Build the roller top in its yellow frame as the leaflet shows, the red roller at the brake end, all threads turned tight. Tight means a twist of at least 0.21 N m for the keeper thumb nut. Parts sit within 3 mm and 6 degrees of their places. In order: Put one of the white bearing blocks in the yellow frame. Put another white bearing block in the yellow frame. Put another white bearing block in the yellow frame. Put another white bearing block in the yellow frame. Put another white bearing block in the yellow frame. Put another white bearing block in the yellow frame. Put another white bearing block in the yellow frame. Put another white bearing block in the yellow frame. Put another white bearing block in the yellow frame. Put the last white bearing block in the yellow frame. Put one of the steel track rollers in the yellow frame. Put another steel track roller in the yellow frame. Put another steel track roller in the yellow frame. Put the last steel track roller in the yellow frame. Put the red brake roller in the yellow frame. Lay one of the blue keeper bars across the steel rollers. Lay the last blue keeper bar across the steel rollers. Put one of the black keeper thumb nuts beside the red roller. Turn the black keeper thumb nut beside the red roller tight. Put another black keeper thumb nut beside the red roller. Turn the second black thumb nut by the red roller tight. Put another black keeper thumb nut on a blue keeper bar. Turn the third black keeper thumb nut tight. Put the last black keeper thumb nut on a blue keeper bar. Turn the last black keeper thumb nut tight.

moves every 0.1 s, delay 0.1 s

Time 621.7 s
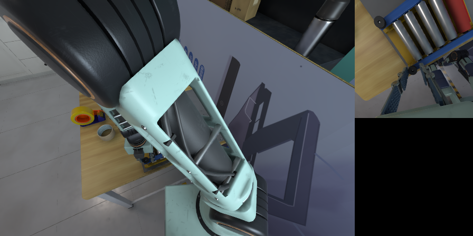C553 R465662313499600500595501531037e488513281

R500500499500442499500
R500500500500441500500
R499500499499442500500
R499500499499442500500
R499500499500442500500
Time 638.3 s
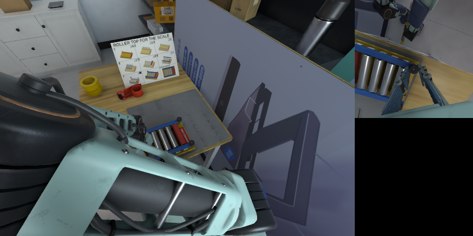C553 R464662312499600499440499420026e472523259

R506500506502524498500
R506500506502515498500
hold
hold
R501500500500500500500
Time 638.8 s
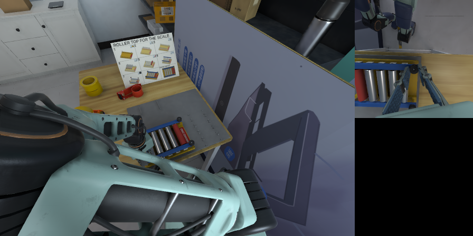C553 R464662312499600499424499436026e470524257

hold
hold
R501500501
R500500500500500500500
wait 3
R500500500500500500511
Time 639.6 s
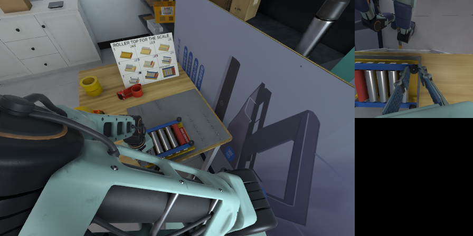C553 R463662312499600499423498436026e470524257

R503500503501502499500
R506500505501500498500
R504500503501479499500
R502500501500455499500
R503500501500444499500
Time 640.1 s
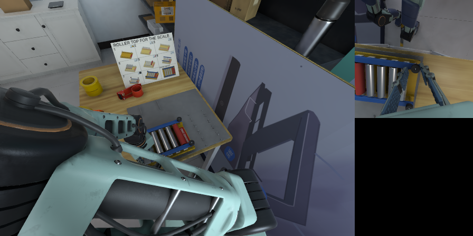C553 R464662313500600500446500416038e472522260

R502500501500442499500e512489517
R501500501499442499500
R500500500499442499500
R499500500499443500500
R499500499499442500500
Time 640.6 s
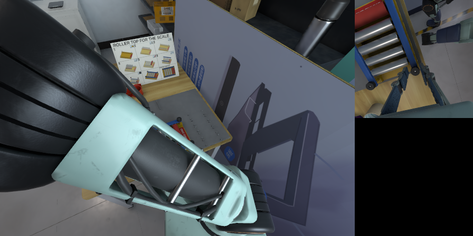C553 R465663313500600501550501414037e479517270

R499500500499442500500
R499499500500443500500
R499499500500444500500e511496513
R499500499499444499500
R499500499499443499500
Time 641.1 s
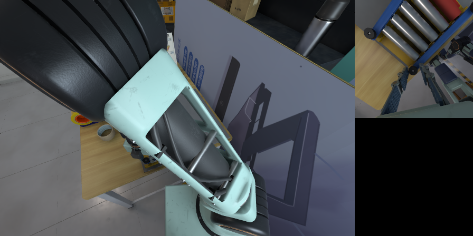C553 R465662313500600500600500504037e486514279

R499500500500442500500
R499500500500443500500
R499500499499447500463
R499500500499465500500
R500500500500484500500
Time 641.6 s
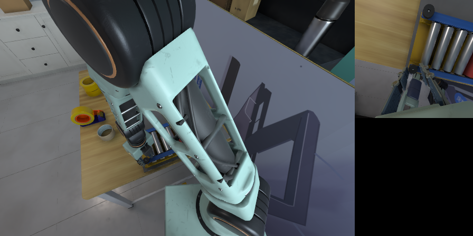C553 R464662313499600499553501585032e491513287

R501500500
R502500501500500500500
hold
hold
hold
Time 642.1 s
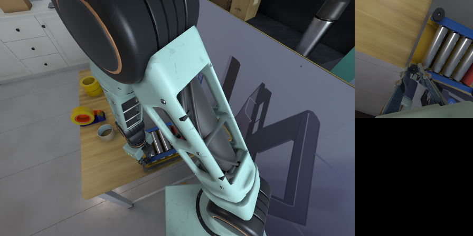C553 R464662313499600500549501587026e492513288

hold
R503500502500525500500
R503500502500547500500
R503500502500545500500
R503500502500534499500
R503500502500528499500
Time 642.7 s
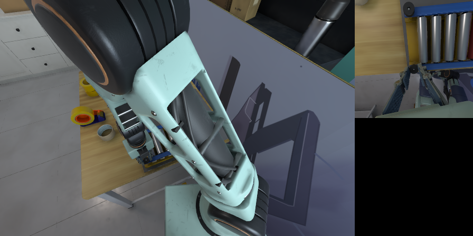C553 R464662313499600500589501545026e489513283

R503500502500527500500
R503500503501527500500
R504500503501527500500
R504500503501527500500
R504500503501527499500e492503489
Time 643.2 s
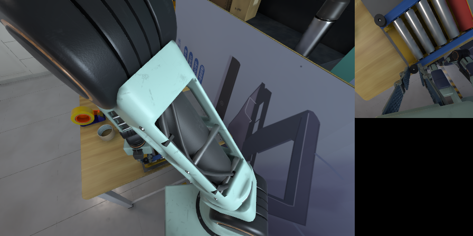C553 R464663313499600500600501500026e486514280

R504500503501527499500e491503488
R504500503501528499500e492503489
R504500503501528500500e493503490
R504500503501526500500
R504500502501520499500
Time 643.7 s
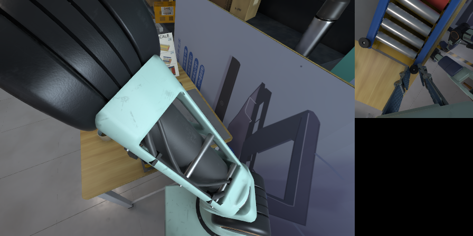C553 R464662313499600500589501454026e483515275

R504500502501514499500
R500500500500499500500
hold
hold
hold
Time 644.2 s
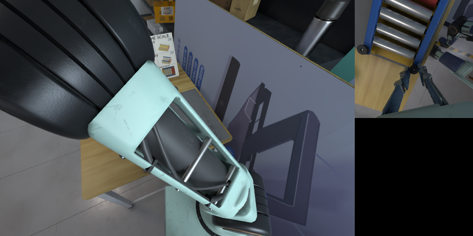C553 R464662312499600500587501451026e483515275

hold
R501500500500525500500
R501500500500550500500
R501500501501559500500
R501500501501561500500
R501500501502561501500
